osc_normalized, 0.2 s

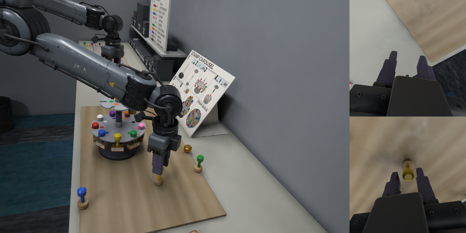R 366 -331 79, 0 0 -100, -57 -82 0, 33. L 222 213 170, 0 0 -100, -65 -76 0, 40. Base. Camera 246 -852 537, 23 85 -48, 97 -20 11

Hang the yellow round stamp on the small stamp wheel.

[-0.001, 0.000, -0.051, 0.007, -0.001, 0.000, 1.00, 0.000, 0.000, 0.000, 0.000, 0.000, 0.000, 0.15, 0.000, 0.000, 0.000]
